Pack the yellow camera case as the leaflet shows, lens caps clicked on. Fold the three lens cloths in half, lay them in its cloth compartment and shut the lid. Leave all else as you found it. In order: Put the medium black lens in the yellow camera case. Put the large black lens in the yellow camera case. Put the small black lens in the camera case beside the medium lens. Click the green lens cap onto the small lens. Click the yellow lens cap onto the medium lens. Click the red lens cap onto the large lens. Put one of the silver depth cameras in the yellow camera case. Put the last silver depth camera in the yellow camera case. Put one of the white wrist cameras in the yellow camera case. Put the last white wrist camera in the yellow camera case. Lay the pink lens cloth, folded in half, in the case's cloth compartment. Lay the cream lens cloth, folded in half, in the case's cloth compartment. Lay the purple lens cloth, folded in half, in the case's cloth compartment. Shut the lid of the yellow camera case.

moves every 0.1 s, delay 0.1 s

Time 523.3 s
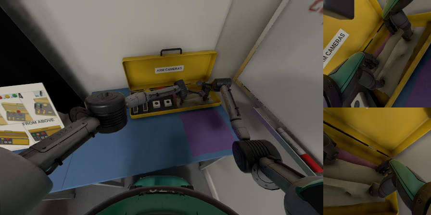C552 R572633380500600501510499599059t515509624i521581625m504585625r487581621l472583609e572587272 L533632370501600503472503404053t515488625i521420625m504420625r488420622l473418610e464559293 E500546

Rt500510500i500495500m500496500r500497500l500497500 Lt501488499i500506500m500503500
Rt500505500m500496500r500496500l500496500 Lm500503500r500503500l500504500
Rt500501500i500498500m500496500r500494500l500495500 Lt500495500m500503500r500504500l500504500
Ri500498500m500496500l500496500 Lt500499500i500502500m500503500r500505500l500505500
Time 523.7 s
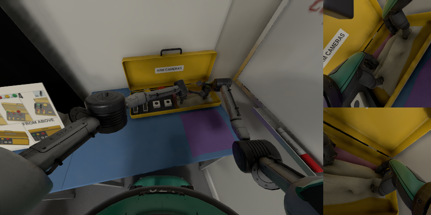C552 R572633380500600501510499599043t515520624i521576625m504581625r487577621l473578609e572587272 L533632370501600503472503404039t516478624i521426625m504423625r488426622l473424610e464559293 E500546

Rt500499500r500496500l500497500 Lm500503500l500504500
Rl500498500 Lt500501500r500503500l500503500
Rr500498500l500498500 Li500501500
Ll500502500
hold
Rt499496501i500503501m500502501r500504501l500503501 Lt500504501i500497501m500498501r500496500l500497501
Rt499489501i500510501m500508501r500513501l500511501 L500501499t500511501i500490501m500491501r500487501l500489501
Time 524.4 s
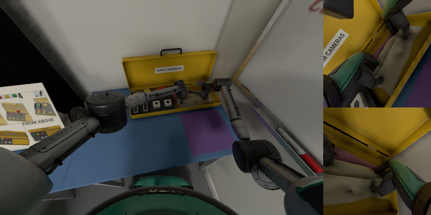C552 R572633380500600501510499599041t516520624i521574625m504578625r487571621l473573609e572587272 L533632370501600503472504404037t515478624i521427625m504426625r488431622l473430610e464559293 E500546

R501502499t500484500i500515500m500512500r500519500l500517499 L501501498501500500500t500515501i500486500m500487500r500486501l500482499
Rt500485500i500513499m500512500l501513499 Lt500515500i500487499m500487499r500486500l500487499
R501502499501500500500t500488499m500509499r500509499 L501502499t500512499i500492499r500490499
Rt500491500m500507500l500502500 L501502499t500510499i500497500m500497500r500494499
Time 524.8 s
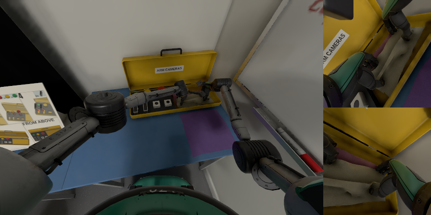C552 R573633380500600501510499599065t515507624i521588626m504588625r487588622l473589609e572587272 L533632370501600504472504404060t515489625i521414626m504415625r488417623l473414610e463559293 E500546

R501502499t500493499l499502499 Lt500508499l500497499
Rt500496500m500500501 L501501499
R501502499m500497500 L501501499
R501501499t500500501 Lt500501501r500501500l500501500
